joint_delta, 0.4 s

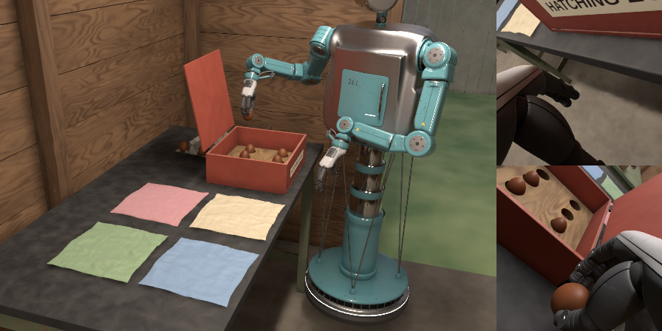R joints -40 30 61 120 82 -80 -45, 210 -498 960, 0 0 -100, 93 37 0, 37, tips 15 19 124, 21 70 125, 4 72 125. L joints 24 9 -82 104 -10 -93 82, 270 -30 797, -10 0 -99, -99 0 10, 96, tips 15 12 123, 21 -106 124, 4 -106 125. Torso joints 379. Base. Camera 1791 937 1618, -68 -62 -39, -68 74 1

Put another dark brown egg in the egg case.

R530506419639398515701486t500511498i500494499m500495498 B500500500
